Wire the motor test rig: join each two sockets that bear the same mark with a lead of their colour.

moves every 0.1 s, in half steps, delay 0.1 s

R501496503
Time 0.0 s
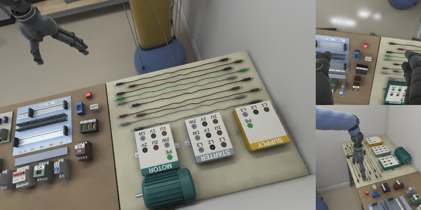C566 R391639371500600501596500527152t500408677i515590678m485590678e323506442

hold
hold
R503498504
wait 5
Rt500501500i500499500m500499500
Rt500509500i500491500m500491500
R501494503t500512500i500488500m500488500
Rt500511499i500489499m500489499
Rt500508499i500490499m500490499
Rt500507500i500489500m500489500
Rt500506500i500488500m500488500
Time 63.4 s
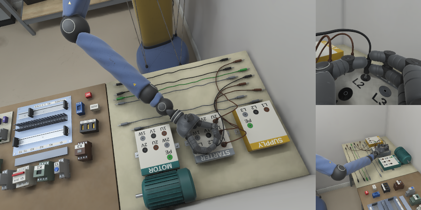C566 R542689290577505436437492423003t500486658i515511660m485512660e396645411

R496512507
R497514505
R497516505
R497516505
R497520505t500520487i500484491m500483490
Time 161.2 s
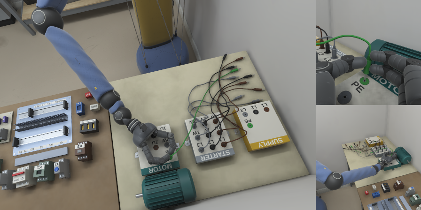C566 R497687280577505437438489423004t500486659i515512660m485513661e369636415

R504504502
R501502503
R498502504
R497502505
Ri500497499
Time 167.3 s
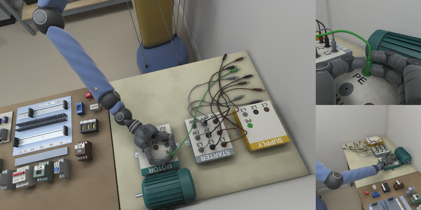C566 R497693280577511437437494422004t500486658i515512659m485513660e371636415

hold
hold
R500508504t500516490i500487493m500486493
R501498503t500508495i500494496m500493496
R503496504t500499500i500503500m500502500
Rt500496501i500506501m500505501
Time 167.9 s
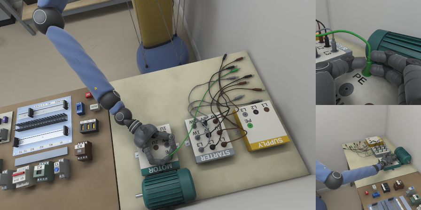C566 R497693279577512437437495422004t500485658i515512659m485513660e370636415

Rt500496501i500506501
Rt500496501i500505501m500504501
Ri500501500m500501500
R501496503t500506500i500495500m500495500
hold
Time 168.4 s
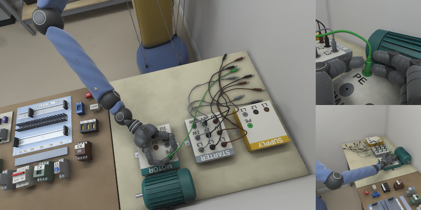C566 R498693280577512437437495422015t500480659i515518660m485518661e370636415

Ri500495500m500494500
Rt500499499i500495499m500500499
Rt500506495i500494496m500493496
Rt500514491i500489494m500487493
Rt500520488i500485491m500483491
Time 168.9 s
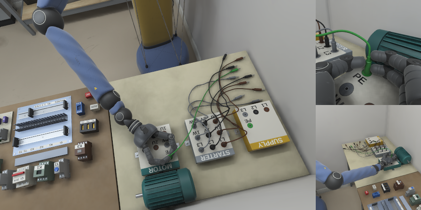C566 R497693280577512437437495422007t500484659i515513660m485514660e370636415

R500500504
R500504504
R500508504
R500512504t500518488
R500516504
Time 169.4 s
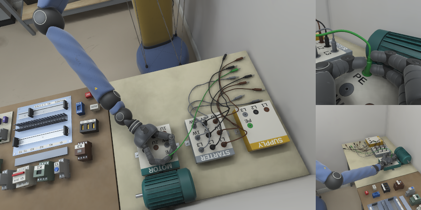C566 R498693280577512437437494422004t500486658i515512660m485513660e370636415

R500518504
R500522504
R500526504
hold
hold
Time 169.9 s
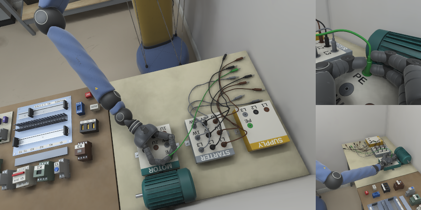C566 R498693280577512437437494422004t500486658i515512660m485514660e371637415

R498510504t500516490i500487493m500486492e504500497
R498498504t500506495i500496496m500494496
R501496503t500495500i500506500m500504500
R500496504t500491501i500509500m500508500
Rt500491502i500510501m500509501
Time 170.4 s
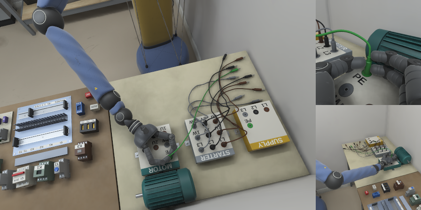C566 R498693279577513437437495422009t500483657i515515659m485515659e370636415

R499492506t500494501i500506501
R486484517t500498500m500502500
R468474530i500500501
R453446540t500501500
R453418545499498502500i500499500e421452519
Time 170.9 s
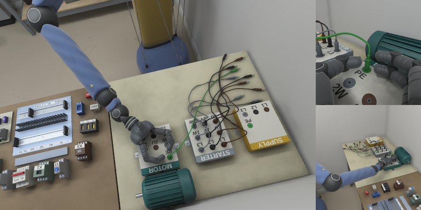C566 R493690283576512437437495423024t500476659i515522660m485522660e364634417

R472396551494496511500e421428511
R501390556490492522500e435418503
R536400568484486537500e457416490
R560420578479480550500e477414480
R573444583473474558500e498420471
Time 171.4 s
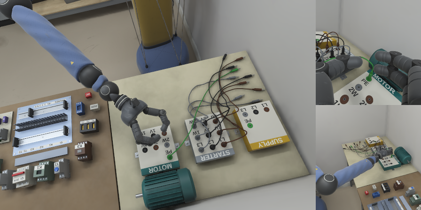C566 R492666298577522440445476420022t500477659i515522660m485522660e346617420

R576460583467468564500e516422463
R576476583464462569500e530424457
R577484581462458568500e544430453
R577490581461452567500e555430450
R574496577461448567500e567432448
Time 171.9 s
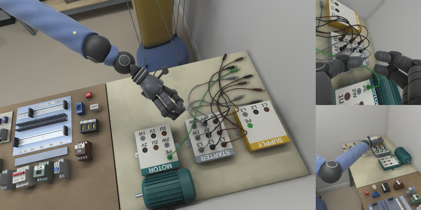C566 R510660319573548452497432427022t500477659i515521660m485522660e349597411

R571500575462444566500e577426447
R572502576463442564500
R571504575465438560500
R572506576467434560500
R572510573469430556500e622422453
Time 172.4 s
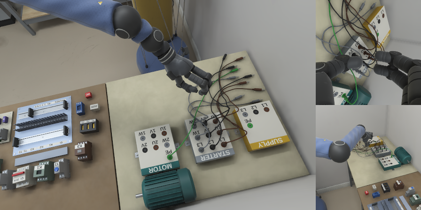C566 R527662339561572466566431471022t500477659i515521660m485522660e369579398

R572512573470426554500
R570512572473424554500
R570514572477422551500e646430475
R570516572479418546500e653434483
R568520571482416545500e652444492
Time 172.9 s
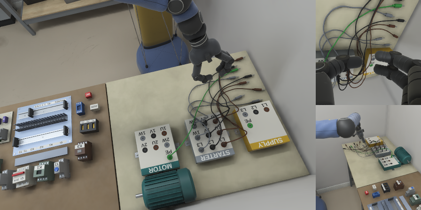C566 R544666357541589481586469541022t500477659i515521660m485522660e402560388

R566524571484414541500e657450501
R564528570488414539500e656456510
R562534566491414536500e659468519
R562542561495416534500e661482527
R558564552500420530500e658506532
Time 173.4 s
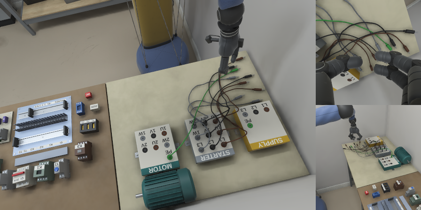C566 R560675375517598493535500594022t500477659i515521660m485522660e442547389

R556582544502426526500e653526536
R542596528501444519500e624548532
R530596512500462512500e591560525
R514582499500480504500e556558515
R507558495499492502500e530546507
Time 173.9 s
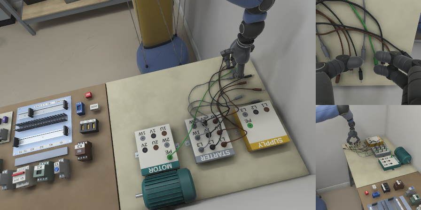C566 R571697382500600500483500599022t500477659i515521660m485522660e475553397

R500528496
hold
R502498501
hold
Rt500503500i500496500m500497500
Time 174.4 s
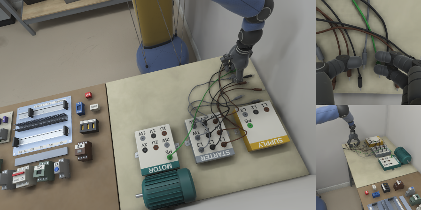C566 R571703381500600500482500598022t500477659i515521660m485522660e479559398

R499506497t500502499i500498499m500499499
R499516493t500507497i500494498m500494498
R499524490t500500499i500499500m500499500
R500526491t500505497i500495498m500495498
R500522496500502500500t500499502i500500501m500499501
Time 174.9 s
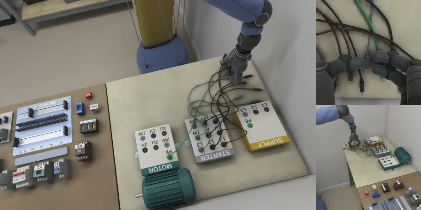C566 R571707379500600500482500598014t500481657i515517659m485518659e480561398

R500516500t500502500i500498499m500498500
R501508498t500498502i500502501m500501501
R501502494t500499501m500501501
R503504495m500502502
R502508496i500501501
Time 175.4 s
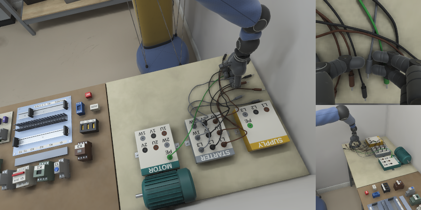C566 R571711377500600500483500599013t500481658i515517659m485517659e480565398

hold
R501504503
Rm500501501
hold
Rt500498502
Rm500501502
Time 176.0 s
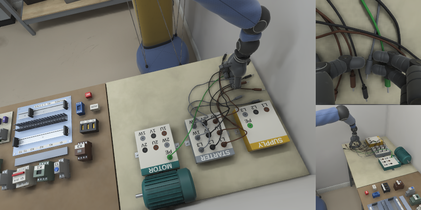C566 R571711377500600501483500598013t500482658i515518660m485518660e480565398

R501502503t500502502i500497500m500498501
Rt500504501i500495500m500495500
Ri500495500m500495500
Rt500504500i500495500m500494500
Rt500499500i500499500m500499500
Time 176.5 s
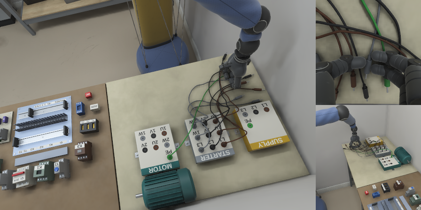C566 R571711376500600500483500599008t500484659i515514660m485515660e480565398

Rt500502499i500498499m500498499
Rt500504498i500496498m500496498
Rt500506497i500495497m500495497
hold
hold
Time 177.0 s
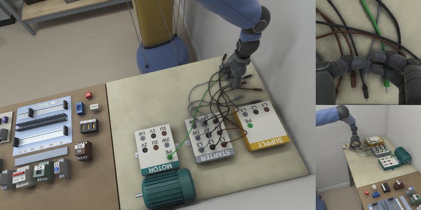C566 R571711376500600500483500598005t500485658i515513660m485513660e480565398

hold
hold
R502478505t500506497i500495497m500495498
R502452505t500507497i500494497m500494498
R500416500498504499500t500506497m500495498e491446500
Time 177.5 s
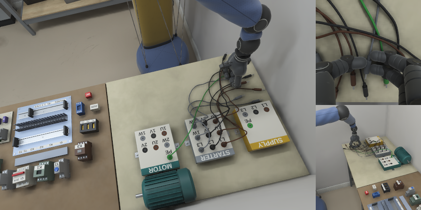C566 R571708377500600500483500598005t500486658i515512660m485513660e480565398

R499392497498508499500t500504498i500496498m500496498
R499372493499516497500t500502499i500497499m500497499
R498370492499526497500
R496372482500540496500t500503499
R494378474502554492500t500504498i500497498e454454493
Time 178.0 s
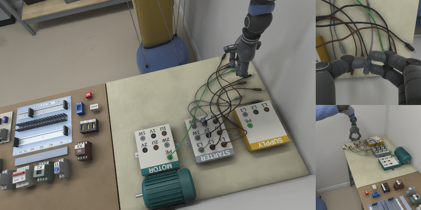C566 R571679375503600498498502600004t500485658i515512660m485513660e472547397

R492394464502572488500i500496498m500496498e443474487
R490414456501588485500t500505498e434496482
R487442449505598482500i500495498m500495498e435522478
R488466448507600479500t500506497m500495497e436540476
R487482445509602475500e429554475
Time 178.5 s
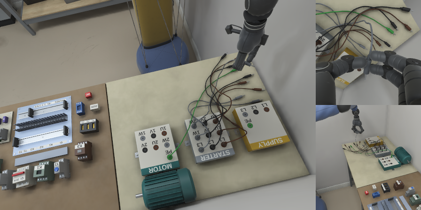C566 R568657363514599494566495575004t500486658i515512660m485513660e455541393

R483488443511604472500t500507496i500494497m500494497e424558477
R481490439513602468500e420562479
R479490438512598466500e418564483
R474490435515596460500e410572485
R471490432517592457500e403576490
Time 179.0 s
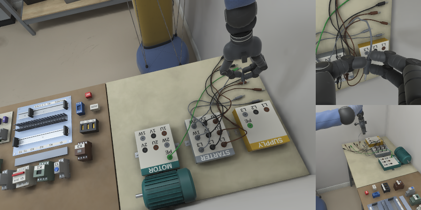C566 R564654347531594483594468493004t500486658i515512660m485512660e435554388

R467492427519588453500e400582495
R467492427519582449500e397584501
R463492425521578445500e400590507
R462492424520574443500e397594514
R457494424522568439500e397600521
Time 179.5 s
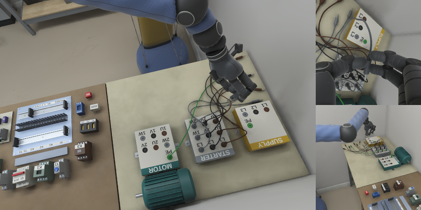C566 R555652327551580468542444428004t500486658i515512660m485512660e410573387

R453492424522562435500e400608529
R446494425521556432500e403606536
R439496428520550431500
R430498436517542432500
R420498442512534432500e411606558
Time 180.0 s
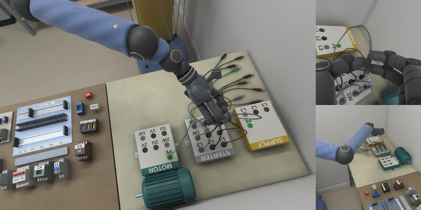C566 R542651306568554450469459414004t500486658i515512660m485512660e385598395

R406500451506526435500e410596565
R397500464499518440500e416586566
R389504473495510447500e422576567
R384510478492506452500e433568564
R386524483492504464500e444554556
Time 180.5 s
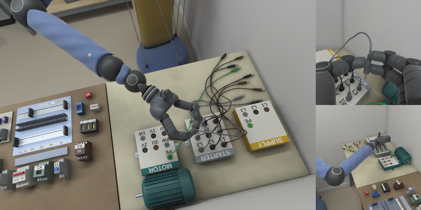C566 R516651294577518438439489421004t500486658i515512660m485512660e363619410

R396544491493502476500t500508496i500493496m500493497e455544548
R425576495e483546534
R459606500e510552524
R486616504e528556515
R495604504t500505497i500495497m500495498e531552510
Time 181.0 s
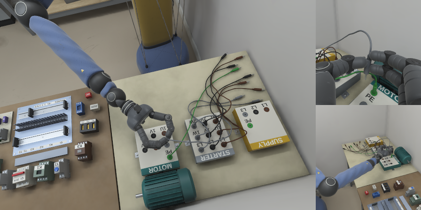C566 R495669291578505437437496422003t500486659i515512660m485512660e354631421

R500580504e530542507
R498556504e525532505
R501528503e518518501
hold
hold
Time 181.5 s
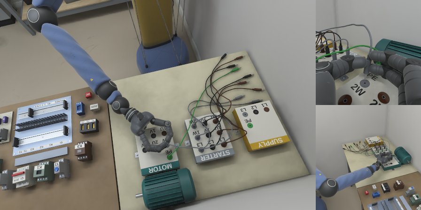C566 R495686292578505437437496422004t500486659i515512660m485513661e359640423

hold
hold
hold
R501502507494500503500
R500506509490500506500
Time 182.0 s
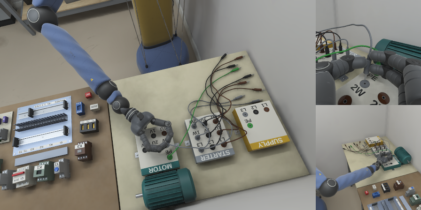C566 R495686292577505437437495422004t500486659i515512660m485513661e359640423

R501510507493500505500
R501508503
R504506502
R504504502
R500502504
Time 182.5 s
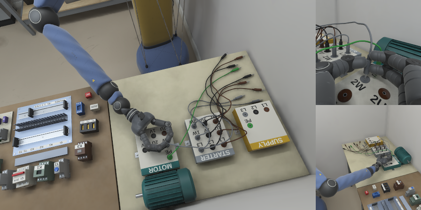C566 R495689292577504437437490423004t500486659i515512660m485513661e360641424

R496502507
hold
R500500504t500506496
Rt500507496i500494497m500494497
Rt500508495m500493496
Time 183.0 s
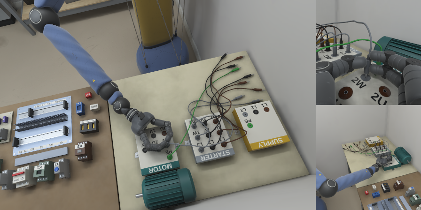C566 R494689293577504437437490423004t500486659i515511660m485513661e360641424

hold
R497502505
R496506507
R496510507
R498514504
R498512504
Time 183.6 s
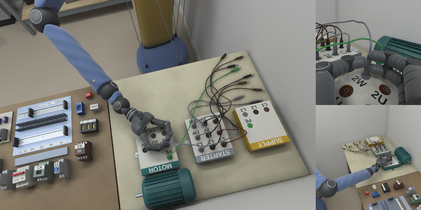C566 R494690293577504437437490423004t500486659i515511660m485512660e360642424

hold
hold
hold
R500500504t500504498i500497499m500497499
R500496504t500500501i500499500m500499500
Rt500498500i500502500m500502500
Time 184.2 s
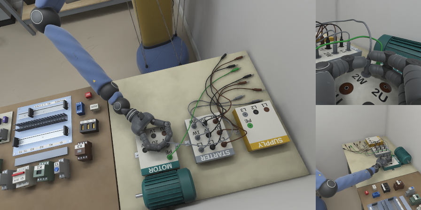C566 R494691293577504437437490423004t500486659i515511660m485512660e360642425

R501494503t500497500i500503500m500503500
R504494500505500503500t500496499i500504499m500505499
R507492499511500504500i500505500m500504500
R507494499511500504500e501480487
R504494500509500505500m500501500
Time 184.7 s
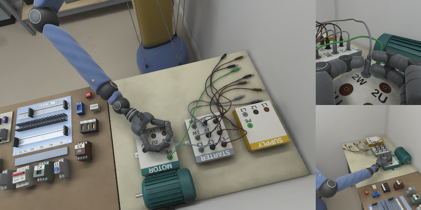C566 R494691293577508437437492422012t500481659i515515659m485516660e359641424

R503494499
R502496501504500502500
hold
Rt500505500i500496500m500496500
Rt500506500i500495500m500495500
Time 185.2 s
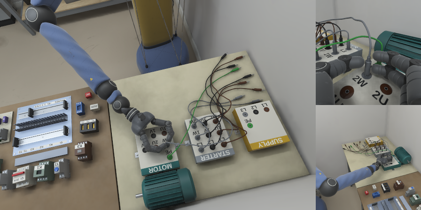C566 R494691292577512437437495422014t500481659i515517660m485517660e358638422

Rm500495500
Rt500499500i500495500m500500499
Ri500495500m500500499
Rt500504497i500497498m500496498
Rt500512493i500493495m500490495
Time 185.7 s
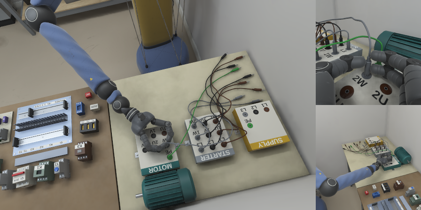C566 R494691292577512437437495422008t500483659i515512661m485515660e358638422

Rt500515491i500491493m500488494
Ri500490494m500488494
R501502503
R503506504
R502510505t500513492m500488494
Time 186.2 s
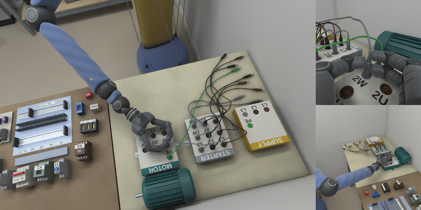C566 R494691292577512437437495422004t500486657i515512659m485513660e359638422

R500514504t500515491i500488493m500486493
R500518504t500517490i500487493m500485492
R500522504t500517489i500486492m500484491
R500526504
R500526504
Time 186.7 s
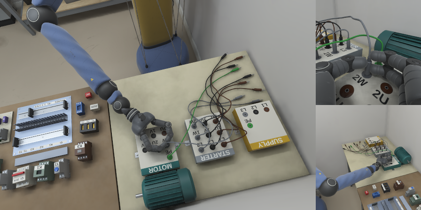C566 R494692292577512437437495422003t500487657i515512659m485513660e359639423

hold
hold
hold
R501508503t500515491i500488493m500486492
R501498503t500505496i500496497m500494496
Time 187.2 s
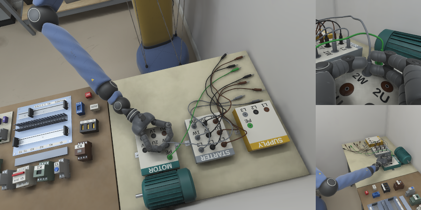C566 R494693292577512437437495422003t500487657i515512659m485513660e360640423

R503496504t500494501i500506500m500504500
Rt500490502i500510501m500508500
Rt500490503i500510502m500509501
R499492506t500493502i500507501
R484484516t500498500i500502500m500502500
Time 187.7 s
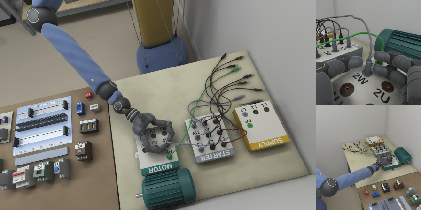C566 R495693292577513437437495422021t500477659i515521660m485521660e359639423

R466474529t500501499e460482515
R453448540e439466519
R454420543t500501500e429452521
R478398545495494509500e436438513
R509390546492490518500e452426496
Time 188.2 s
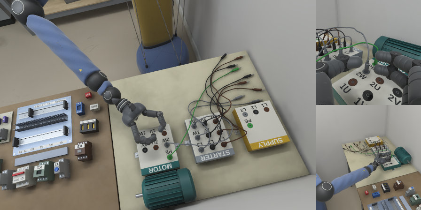C566 R485681301577513437437494422023t500477658i515522660m485522660e346632427

R548402549489484533500
R578424554485476544500
R595446555479470550500
R598460554475464555500e543434442
R599476557470460559500e556432435
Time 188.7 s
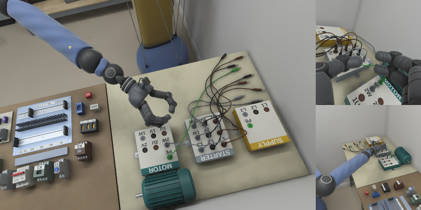C566 R501661314580531448460464416022t500477659i515522660m485522660e342615422

R597482556467456560500e572432430
R596492553467452560500e583436432
R596492553467450557500e595434431
R596498553466446554500e605430432
R595502552465442551500e614432437
